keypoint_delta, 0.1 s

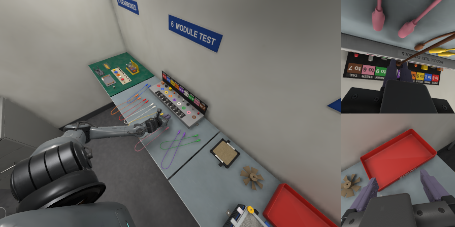R 501 573 -218, 71 67 20, 27 0 -96, 94. L -18 737 493, 53 50 69, -80 1 60, 11. Base. Head 50 55. Camera 799, 0 82 58, 100 0 0

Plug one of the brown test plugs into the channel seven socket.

R500500500 L503457509509515482492508500 B500500500
